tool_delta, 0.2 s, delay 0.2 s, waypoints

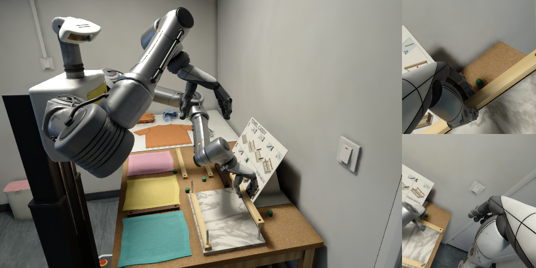R 3 256 751, 0 100 0, 100 0 4, 104, tips 9 -10 133, 25 112 135, 7 113 135, -11 113 131. L 162 669 939, -1 100 -1, -99 -1 -15, 19, tips 16 -33 134, 25 -69 135, 7 -69 135, -11 -68 131. Base. Camera 771, -1 39 92, 100 2 0

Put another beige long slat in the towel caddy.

R500500500500500500500 L501500515501501500485t496483495i499509497m499504498r500502500
